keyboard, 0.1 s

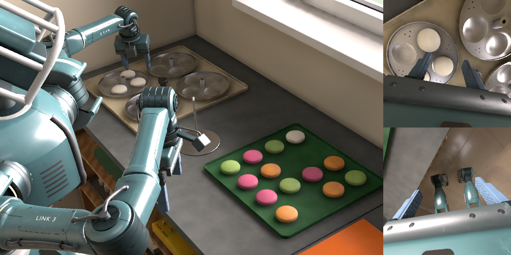R -119 830 1025, 0 100 0, -19 0 -98, 110. L -273 995 1894, 3 97 25, 99 0 -10, 64. Base. Camera 1824, -5 55 83, 100 9 0

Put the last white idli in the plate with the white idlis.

L> d18 s15 e2
